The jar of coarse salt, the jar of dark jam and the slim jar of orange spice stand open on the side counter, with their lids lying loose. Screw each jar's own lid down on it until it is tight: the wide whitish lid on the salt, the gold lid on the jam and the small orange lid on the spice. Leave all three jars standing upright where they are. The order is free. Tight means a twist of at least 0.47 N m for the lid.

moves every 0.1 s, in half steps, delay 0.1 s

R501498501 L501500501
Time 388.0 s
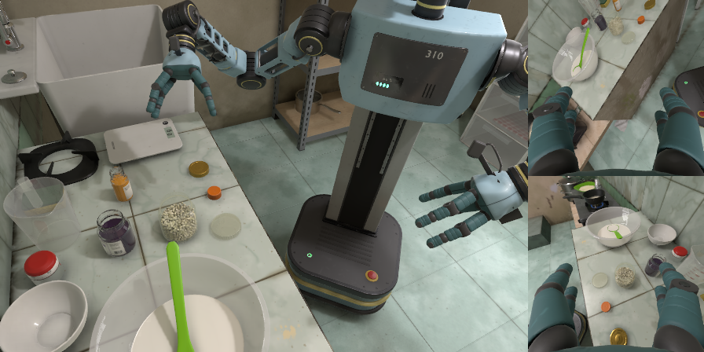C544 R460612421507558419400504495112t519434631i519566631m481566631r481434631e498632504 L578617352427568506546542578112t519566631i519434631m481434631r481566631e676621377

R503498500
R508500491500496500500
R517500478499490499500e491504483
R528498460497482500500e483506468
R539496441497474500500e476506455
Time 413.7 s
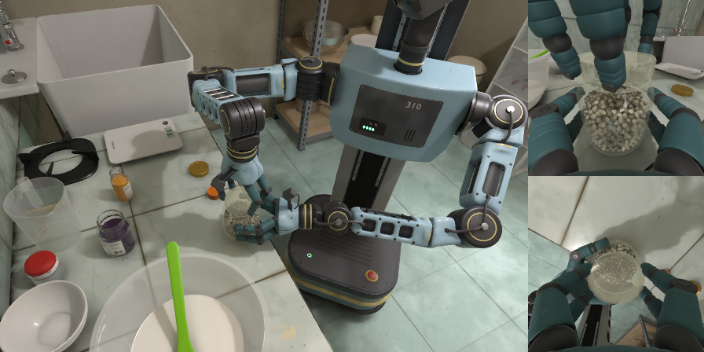C544 R494649389500600500417500556060t519462631i519539631m481539631r481462631e470619456 L495665389401512508508500600080t519548631i519451631m481451631r481547631e626656377

R501496501499598501500i503462489m503462489r503537489
R501496501499624501500i503462489m503462489r503537489
R501496501500634500500i503462489m503462489r504537489
R503496503500638500500i504462489m504462489r504537489
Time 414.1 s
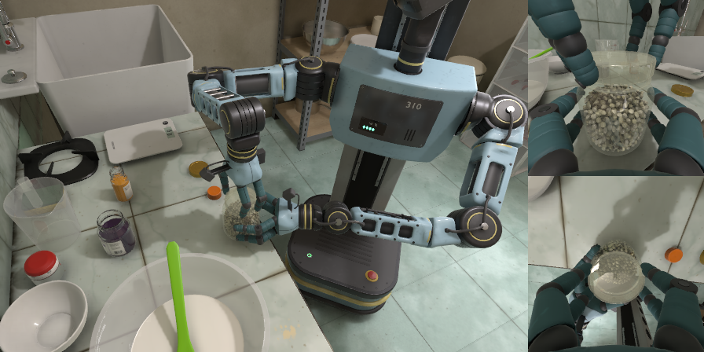C544 R494649389500600500465500594060t519462631i519539631m481539631r481462631e470619457 L495665389401512508508500600080t519548631i519451631m481451631r481547631e626656377

R504496501500640500500i504462489m504462489r504537489 L503498500
R504496501499640501500i504462489m504462489r504537490
R503496503500640500500i504462489m504462489r504537489e499492499
R503494503500640500500i504462489m504462489r504537489
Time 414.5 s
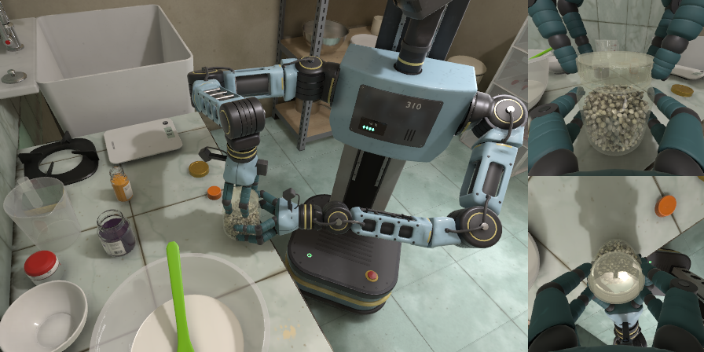C544 R494649389500600500542500591060t519462631i519539631m481539631r481462631e470619457 L495665389401512508508500600080t519548631i519451631m481452631r481547631e626656377

R503494503500640500500i504462489m504462489r504537489
R503494503500640500500i504462489m504462489r504537489
R504496501500626500500i504462489m504462489r504537489
R504496501500596500500i504462489m504462489r504537489
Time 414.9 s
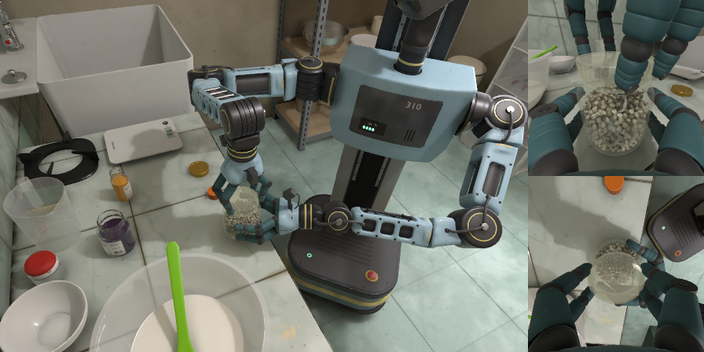C544 R494649389499600500594501534060t519462631i519539631m481539631r481462631e470618457 L495665389401512508508500600080t519548631i519451631m481452631r481547631e626656377

R504494501500564500500t498524496i504462489m504462489r504537489
R503494503500544500500i504462489m504462489r504537489
R503494503501536499500i504462489m504462489r504537489
R501494501501534499500t499525495i504462489m504462489r504537489
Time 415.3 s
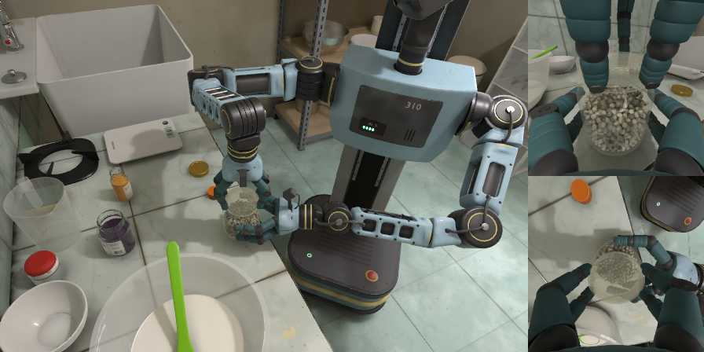C544 R494649389499600500600501502061t518462631i519539631m481539631r481462631e470618457 L495665389401512509509500600080t519548631i519451631m481452631r481547631e626656376

R503494500500534500500i504462489m504462489r504537489
R504494501500536500500i504462489m504462489r504537489
R504494501499534499500i504462489m504462489r504537489
R501496501500490500500i504462489m504462489r504537489 L501498501500500500500
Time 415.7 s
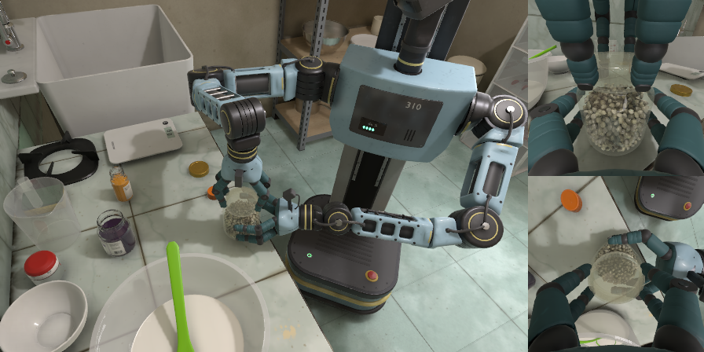C544 R494649389499600500599501484061t518462631i519539631m481539631r481462631e470618457 L495665389401512509510500600080t519548631i519451631m481452631r481547631e626655376

Ri504462489m504462489r504537489 L501498501
R501494501i504462489m504462489r504537489
Ri504462489m504462489r504537489
Ri504462488m504462489r504537489
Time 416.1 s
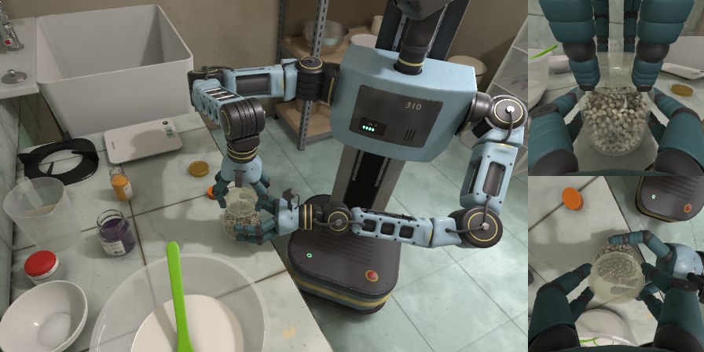C544 R494649389499600500600501492060t518462631i519539631m481539631r481462631e470618457 L495665389401512508508500600080t519548631i519451631m481452631r481547631e626656376

R503496503500508500500i504462488m504462489r504537489
R503496503500524500500i504462489m504462489r504537489
R503496503500540500500i504462489m504462489r504537489
R504494501500552500500i504462489m504462489r504537489
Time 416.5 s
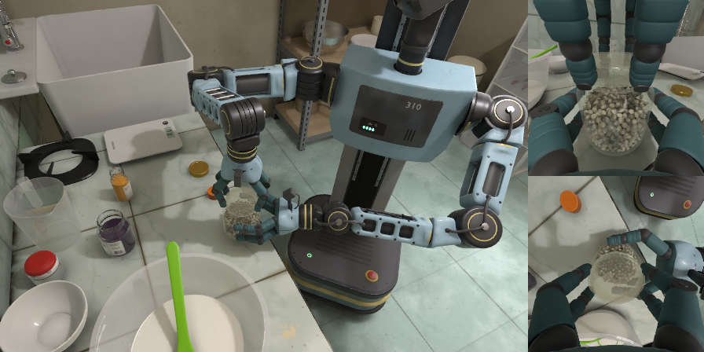C544 R494649389499600500598501481061t518462631i519539631m481539631r481462631e470619457 L495665389401512510510500600080t519548631i519451631m481452631r481547631e626655376

R503494500500548500500i504462489m504462489r504537489
R503494500500534500500i504462489m504462489r504537489
Ri504462489m504462489r504537489
Ri504462489m504462489r504537489
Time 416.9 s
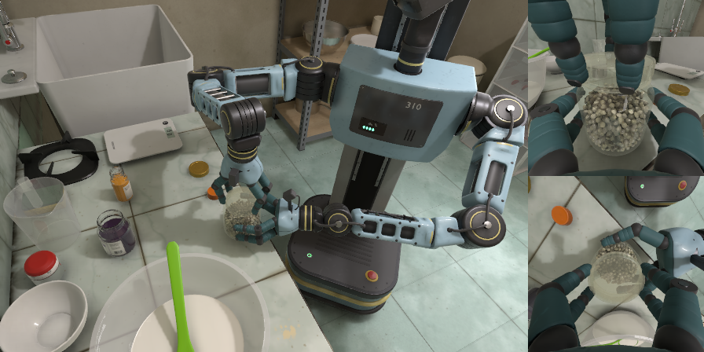C544 R494649389499600500593501463061t518462631i519539631m481539631r481462631e470619457 L495665389401512512512499599080t519548631i519451631m481452631r481547631e626653375

Ri503462489m503462489r504537489
Ri503462489m503462489r503537489
Ri503462489m503462489r503537489
R501494501500510500500i503462489m503462489r503537489 L501498501
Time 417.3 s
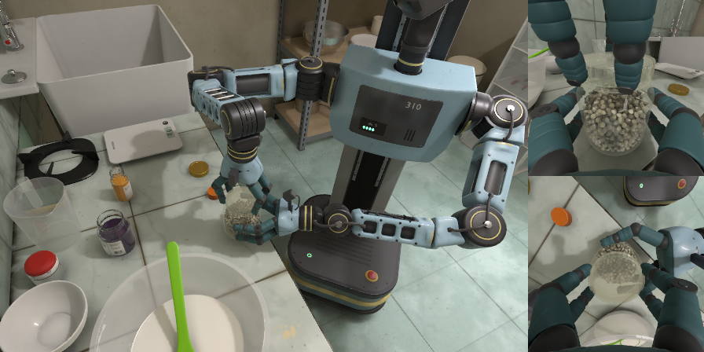C544 R494649389499600500593501463061t518462631i519539631m481539631r481462631e470619457 L495665389401512512512499599080t519548631i519451631m481452631r481547631e626653374

R501494501500516500500i503462489m503462489r503537489
R501494501500520500500i503462489m503462489r503537489
R501494501500520500500i503462489m503462489r503537489
Ri503462489m503462489r503536489
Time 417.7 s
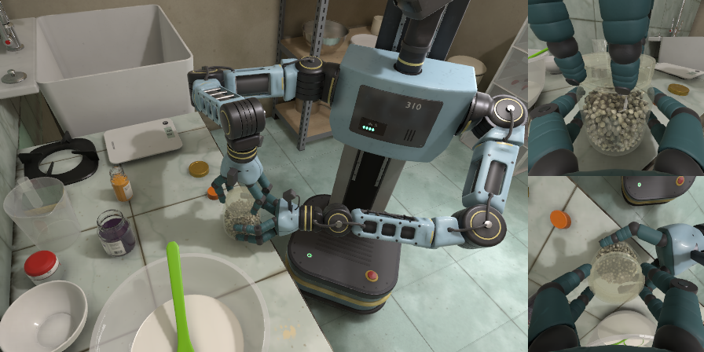C544 R494649389499600501590501457061t518462631i519539631m481539631r481462631e470619457 L495665389401512512512499599080t519548631i519451631m481452631r481547631e626652374

Ri503462489m503462489r503536490
Ri503462489m503462489r503536490
Ri503462489m503462489r503536490
Ri503462489m503462489r503536489
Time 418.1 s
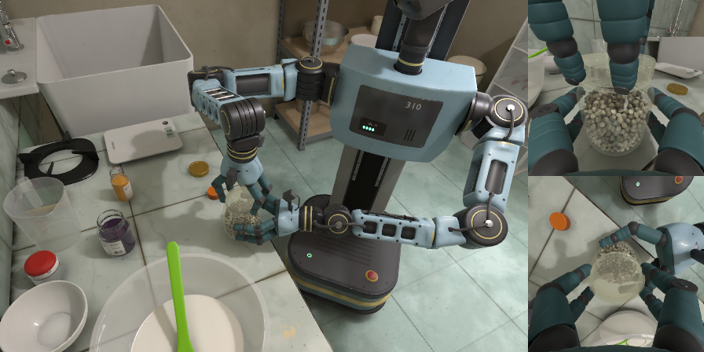C544 R494649389500600501590501457061t518462631i519539631m481539631r481462631e470619457 L495665389402512513513499599080t519548631i519451631m481452631r481547631e625652374

Ri503462489m503462489r503536489
Ri503462489m503462489r503536489 Lt500486500i500522499m500522499r500479499
Ri503462489m503462489r503536490 Lt500499500i500499500m500499500r500499500
R501494501499510501500i503462489m503462489r503536490 Lt500502500i500498500m500498500r500502500
